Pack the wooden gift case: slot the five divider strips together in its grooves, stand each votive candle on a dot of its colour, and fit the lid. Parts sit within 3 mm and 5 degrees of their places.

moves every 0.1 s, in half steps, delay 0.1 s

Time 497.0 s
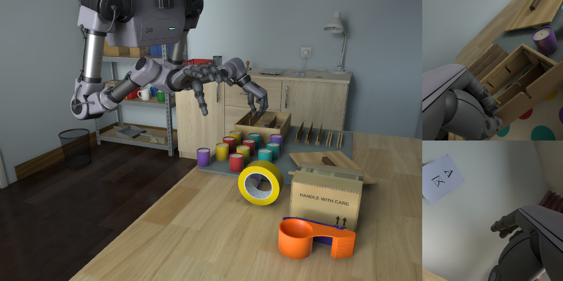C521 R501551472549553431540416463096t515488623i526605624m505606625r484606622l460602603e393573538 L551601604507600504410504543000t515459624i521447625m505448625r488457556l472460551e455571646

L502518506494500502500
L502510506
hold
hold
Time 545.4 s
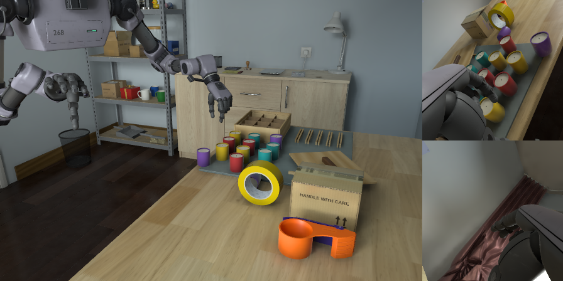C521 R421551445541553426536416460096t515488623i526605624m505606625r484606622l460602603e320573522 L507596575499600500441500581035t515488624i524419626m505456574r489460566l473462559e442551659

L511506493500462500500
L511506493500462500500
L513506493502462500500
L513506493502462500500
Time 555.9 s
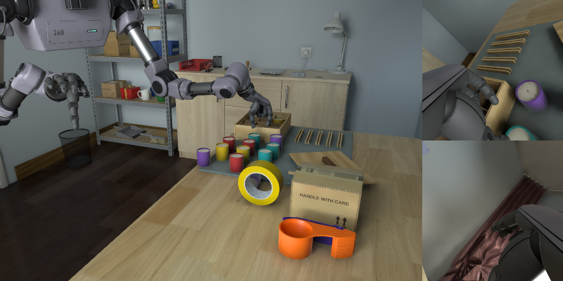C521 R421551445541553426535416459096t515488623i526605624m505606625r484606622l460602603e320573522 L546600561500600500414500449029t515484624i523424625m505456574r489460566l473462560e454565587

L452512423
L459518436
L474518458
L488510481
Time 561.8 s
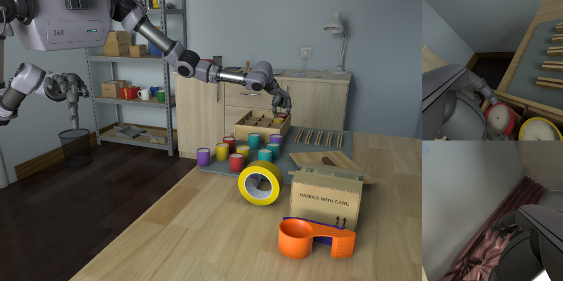C521 R421551445541553426536416460096t515488623i526605624m505606625r484606622l460602603e320573522 L579606617499600499414499449025t514481624i523427625m505455563r488457555l472460551e477549616

hold
hold
L500500500
hold
Lt503485498i499514497
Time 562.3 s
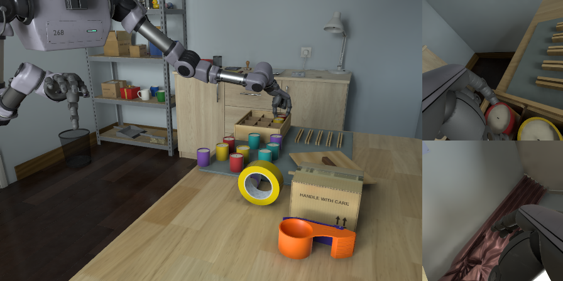C521 R421551445541553426536416460096t515488623i526605624m505606625r484606622l460602603e320573522 L579607617500600499414499449025t515481624i523427625m505455563r488457555l472460551e477549615

Lt501495499i500505499
Lt500501500i500499500
hold
Li500499500
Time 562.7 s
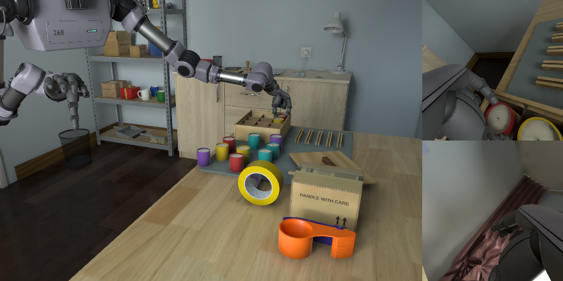C521 R421551445541553426536416460096t515488623i526605624m505606625r484606622l460602603e320573522 L579607617500600499414499449027t515483624i523426625m505455563r488457555l472460551e477549615

L500500500t500501500i500499500
L500498500i500498500
L500488500
L500474498t500502500i500497500
L497458486t500501500i500499500
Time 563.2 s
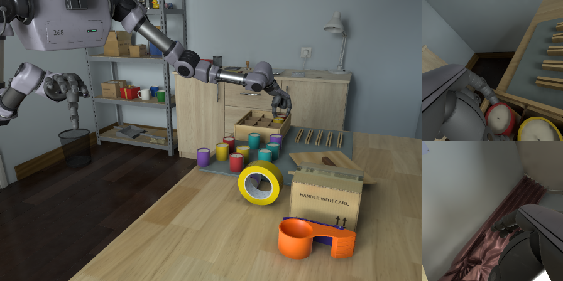C521 R421551445541553426536416460096t515488623i526605624m505606625r484606622l460602603e320573522 L579606617500600499414499449029t515484624i523425625m505455563r488457555l472460551e477549616

L491452467m500501504r500502504l500501503
L481468436m500501506r500503506l500501504
L473490410t500499500m500500507r500502508l500501505
L469504395m500500506l500501505
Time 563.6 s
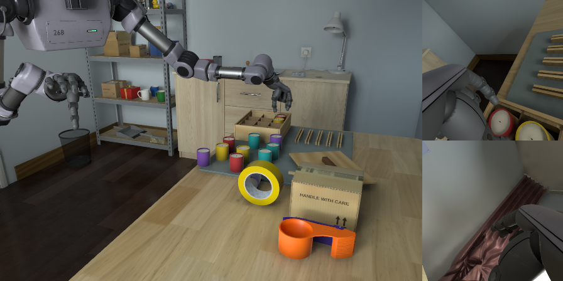C521 R421551445541553426536416459096t515488623i526605624m505606625r484606622l460602603e320573522 L577598611500600499414500449030t515485624i523423625m505456566r488459559l472461553e475550616

L471506394m500500505r500500504l500501504
L471506394m500500504r500500503l500501503
L471504396
L469504397m500500501
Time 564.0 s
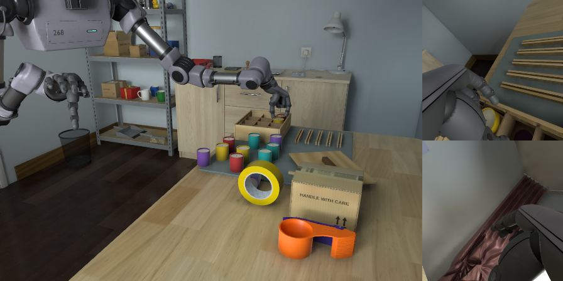C521 R421551445541553426535416460096t515488623i526605624m505606625r484606622l460602603e320573522 L571599589500600499414500449029t515484624i523423625m505456573r489460565l473462558e472555603

L469506395
L471506394
L471506394
L471504396
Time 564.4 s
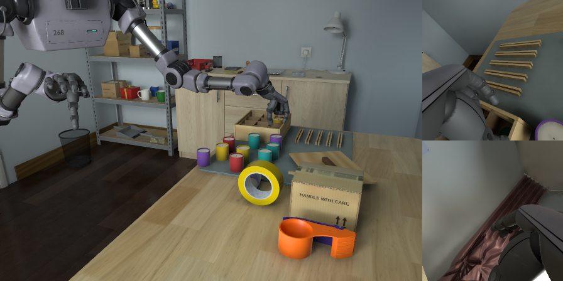C521 R421551445541553426536416460096t515488623i526605624m505606625r484606622l460602603e320573522 L565600568500600499414500449029t515484624i523423625m505456574r489460566l473462559e468555588

L469504399
L469506395502502500500
L471508398
L475514414500500500500
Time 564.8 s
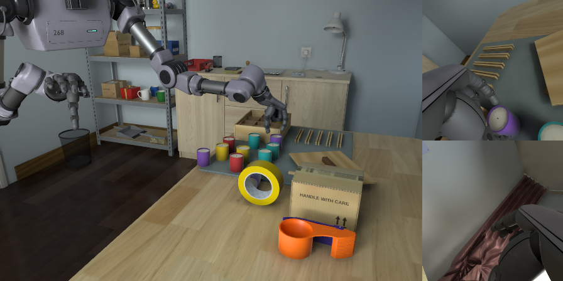C521 R421551445541553426535416460096t515488623i526605624m505606625r484606622l460602603e320573522 L559601546500600500414500450029t515484624i523423625m505456574r489460566l473462559e465552572

L481518434
L488514465
hold
L500502500
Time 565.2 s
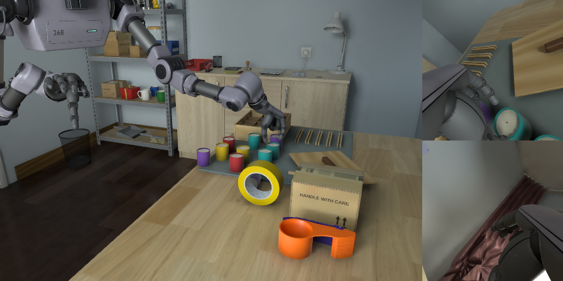C521 R421551445541553426536416460096t515488623i526605624m505606625r484606622l460602603e320573522 L555604532500600500414500450029t515484624i523423625m505456574r489460566l473462559e464547563

hold
hold
L500510500t500502500i500498500
L500520500t500504500i500496500
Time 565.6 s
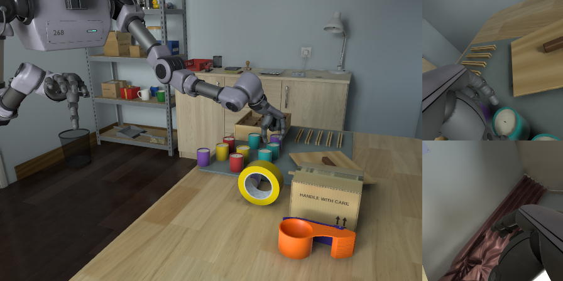C521 R421551445541553426536416460096t515488623i526605624m505606625r484606622l460602603e320573522 L555604532500600500414500450029t515484624i523423625m505456574r489460566l473462559e464547563

L500526500
L500524500i500497500
L500516500
hold
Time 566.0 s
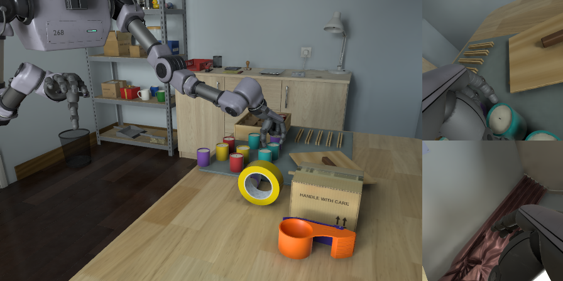C521 R421551445541553426536416460096t515488623i526605624m505606625r484606622l460602603e320573522 L554608532500600500414500450034t515487624i523420625m505456574r489460566l473462559e464546562

hold
hold
Lt501496500i500503500
Lt500494500i499507500
Li499510500
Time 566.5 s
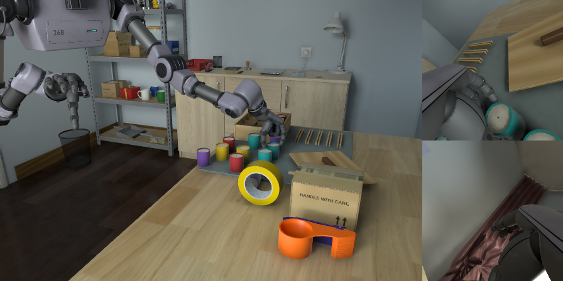C521 R421551445541553426536416460096t515488623i526605624m505606625r484606622l460602603e320573522 L554609532500600500414500450033t515486624i523420625m505456574r489460566l473462559e464546562

Lt500496500i500505500
Lt500501500i500500501
Lt501494499i500506499m500500499r500500499
Lt501486498i499513497m500500497r500500497l500500498
Lt502481497i499518495
L500482500m500500497r500500497l500500497
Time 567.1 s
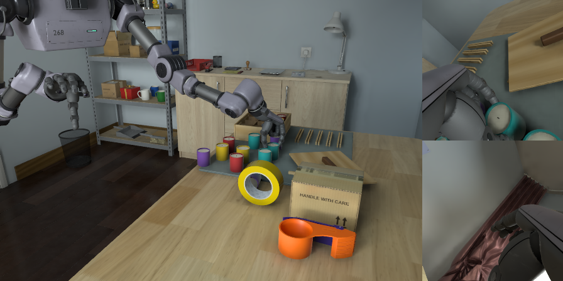C521 R421551445541553426536416460096t515488623i526605624m505606625r484606622l460602603e320573522 L554609532500600500414500450026t515483624i523427626m505456573r489460565l473462559e464546562

L500450500t502480496i498518495m500500497r500500497
L500420504m500500497l500500498
L501402510m500500497r500500497l500500498
L503416534t504481496m500500497r500499497l500500498
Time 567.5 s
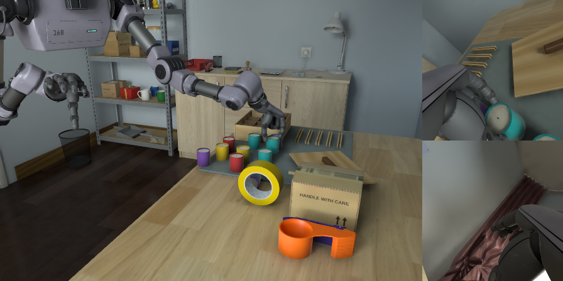C521 R420551445541553426536416459096t515488623i526605624m505606625r484606622l460602603e320573522 L554603532500600500414500450025t513482624i523427625m505456569r489460561l473462556e463548563

L507448572
L509482604m500500497r500499497l500499498
L507496612
L509500610
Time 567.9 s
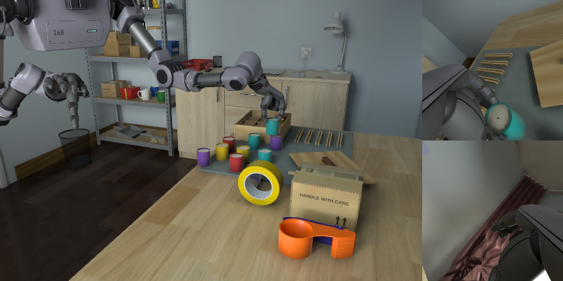C521 R421551445542553426536416459096t515488623i526605624m505606625r484606622l460602603e319573522 L555589545500600500414500450025t514481624i523427625m505456566r488459558l473462554e463553572

L509500610m500499498r500499499l500499498
L509500612
L508502614
L507502612
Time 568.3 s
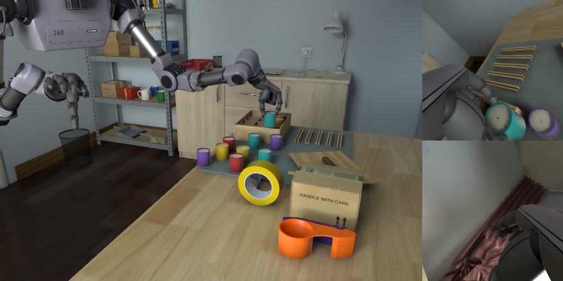C521 R421551445542553426536416459096t515488623i526605624m505606625r484606622l460602603e319573522 L557589568500600500414500450025t514481624i523427625m505455563r488458556l472461551e464559591

L509500610
L509500612
L510500614
L506504602
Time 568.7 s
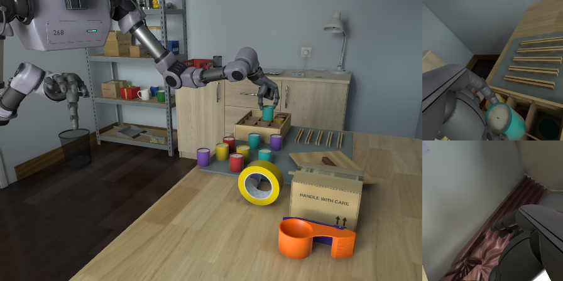C521 R421551445542553426536416460096t515488623i526605624m505606625r484606622l460602603e319573522 L559589591500600500414500450025t514481624i523427625m505455563r488457556l472461551e465559613

L507508586
L504508558
L503504526
hold
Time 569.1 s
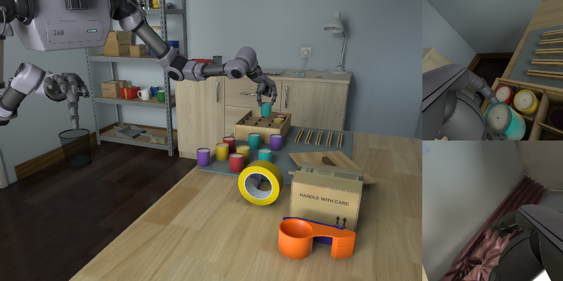C521 R421551445542553426536416459096t515488623i526605624m505606625r484606622l460602603e319573522 L560591608500600500414500450025t514481624i523427625m505455563r488457556l472461551e465555631

hold
hold
L500514502
L502530502498500502500
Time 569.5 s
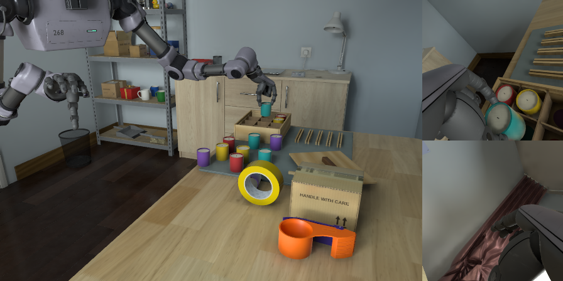C521 R421551445541553426536416460096t515488623i526605624m505606625r484606622l460602603e319573522 L560591609500600500414500450025t514481624i523427625m505455563r488457556l472461551e465555632

L500546500
L500552498498500500500t505481496l500499500
L498550500
L500544500
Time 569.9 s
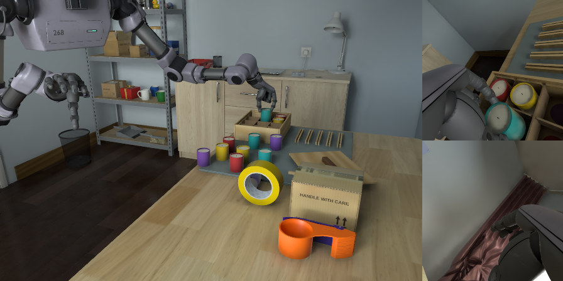C521 R421551445541553426536416460096t515488623i526605624m505606625r484606622l460602603e320573522 L560598609499600499414498450025t514481624i523427625m505455563r488457556l472461551e463557630

L500532502
L502520500
L500512500
hold
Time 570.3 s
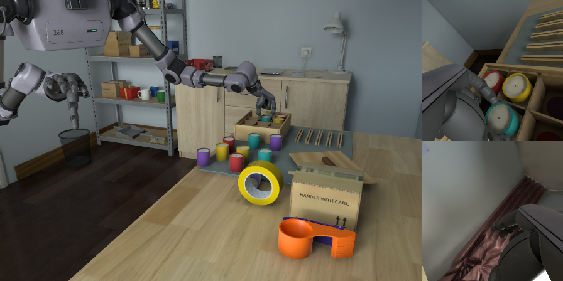C521 R421551445541553426536416460096t515488623i526605624m505606625r484606622l460602603e320573522 L560606609499600499414499450026t515482624i523427625m505455563r488457556l472460551e462558627

L500502500
hold
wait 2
Lt501490498i499509498
Lt500499500i500501500
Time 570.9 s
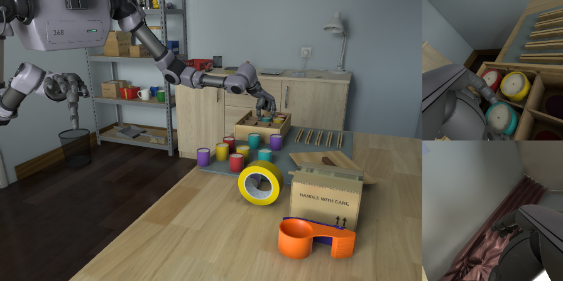C521 R421551445541553426536416460096t515488623i526605624m505606625r484606622l460602603e320573522 L560607609499600499414499450026t515482624i523427625m505455563r488457556l472460551e462559627

Lt500501500i500499500
hold
Lt500501500i500499500
hold
L500494500t500501500i500499500
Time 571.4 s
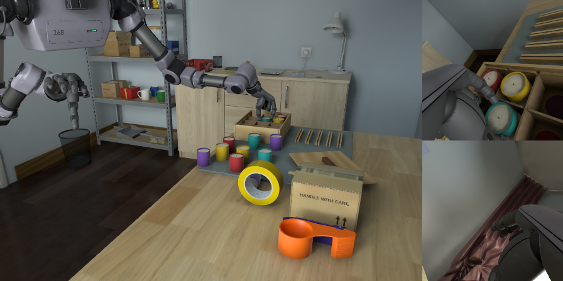C521 R421551445541553426536416460096t515488623i526605624m505606625r484606622l460602603e320573522 L560607609499600499414499450029t515484624i523425625m505455563r488457556l472460551e462559627

L500482500t501501500
L501468492
L502454478m500501504r500501503l500501503
L501458450t499500500i500499500m500502507r500501505l501502505
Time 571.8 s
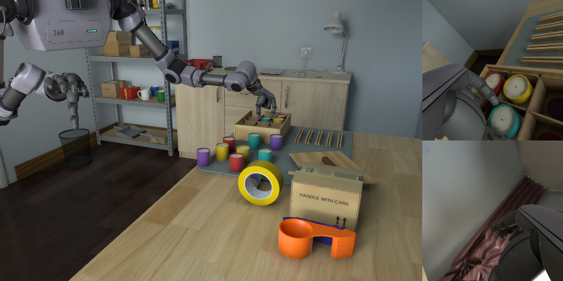C521 R421551445541553426536416460096t515488623i526605624m505606625r484606622l460602603e320573522 L560604609499600499414499450030t516485624i523424626m505455563r488457556l472460551e462558628

L502478417m500502507r500501506l501502506
L503498395m500500506r500501506l500501505
L503504389502500500500m500499505r500501505l500501504
L503504391
